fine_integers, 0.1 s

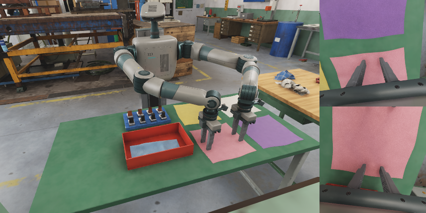R 712 84 18, 0 0 -100, 100 3 0, 46. L 707 275 20, 1 0 -100, 100 3 1, 46. Base. Camera 1310 -316 653, -83 22 -51, 27 96 -3
71219,8411,1756,-21927,-22486,66,4613,70729,27513,2015,21896,22506,88,4605,0,0,0

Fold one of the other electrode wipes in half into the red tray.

71240,8424,1622,-21933,-22490,56,4613,70721,27548,1846,21888,22505,91,4605,0,-7,4
